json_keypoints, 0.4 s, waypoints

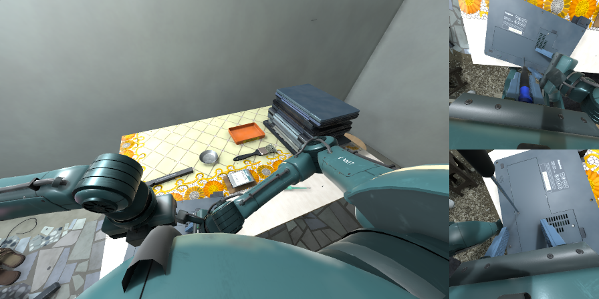R 264 32 39, 15 56 -82, 97 -25 1, 66. L 264 74 192, 1 0 -100, -14 -99 0, 17. Base. Head -20 45. Camera 105 -28 573, 67 -24 -71, -34 -94 0
{"right": {"points": [246.4, -34.6, 137.5, 222.8, 42.6, 38.9, 305.8, 21.4, 39.7]}, "left": {"points": [262.7, 73.3, 311.7, 261.0, 55.6, 191.6, 266.1, 91.8, 191.7]}, "base": [0.0, 0.0, 0.000], "head": [-0.351, 0.784]}

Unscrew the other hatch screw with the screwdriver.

{"right": {"points": [247.1, -33.7, 136.0, 224.1, 43.1, 37.0, 307.0, 21.6, 38.1]}, "left": {"points": [264.3, 70.1, 307.7, 271.9, 64.2, 187.7, 257.2, 77.8, 187.7]}, "base": [-0.1, 0.0, 0.000]}
